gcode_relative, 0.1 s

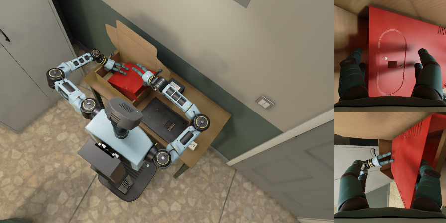R 448 175 248, 23 76 -60, 0 -62 -79, 112, tips 19 -66 131, 19 66 131, -19 66 131, -19 -66 131. L 462 355 87, 31 -73 -61, -1 -64 77, 112, tips 19 66 131, 19 -66 131, -19 -67 131, -19 67 131. Base. Camera -156 -278 1486, 37 14 -92, 56 -82 10

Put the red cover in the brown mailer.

T2 G91 G1 X0.0 Y0.6 Z1.0 A0.0 B0.0 C0.0 S111.6
